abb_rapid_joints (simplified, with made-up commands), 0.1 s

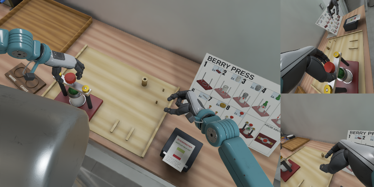R joints 53 54 -68 107 77 -28 48, 468 -101 224, -15 73 -67, 98 19 0, 15, tips 15 25 125, 15 68 126, 7 44 74. L joints 100 75 -120 125 68 -35 17, 391 262 202, -1 0 -100, -76 65 1, 45, tips 16 -16 125, 21 -77 126, 4 -77 125. Torso joints 446. Camera 50 -179 960, 47 21 -86, 49 -87 5
T_ROB_R: MoveAbsJ [52.7,53.6,-68.2,106.7,76.7,-28.4,48.2], v10, fine, tool0;
T_ROB_R: g_MoveTo 15.5;
T_ROB_R: Set_thumb [15.0,25.4,124.8];
T_ROB_R: Set_index [15.3,68.1,125.8];
T_ROB_R: Set_middle [6.5,43.7,74.1];
T_ROB_L: MoveAbsJ [100.4,75.1,-120.0,124.6,68.4,-35.1,16.7], v10, fine, tool0;
T_ROB_L: g_MoveTo 45.4;
T_ROB_L: Set_thumb [15.8,-16.5,124.8];
T_ROB_L: Set_index [20.7,-76.8,125.6];
T_ROB_L: Set_middle [4.1,-77.0,125.4];
Set_torso [445.8];

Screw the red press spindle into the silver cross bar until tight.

T_ROB_R: g_MoveTo 15.6;
T_ROB_R: Set_thumb [14.9,25.6,124.8];
T_ROB_R: Set_index [15.1,68.1,125.8];
T_ROB_R: Set_middle [5.7,43.9,74.4];
T_ROB_L: MoveAbsJ [95.6,75.0,-116.0,130.5,46.2,-44.3,50.3], v300, fine, tool0;
T_ROB_L: g_MoveTo 45.7;
T_ROB_L: Set_thumb [15.7,-15.8,124.8];
T_ROB_L: Set_index [20.6,-76.6,125.6];
T_ROB_L: Set_middle [4.1,-77.1,125.4];
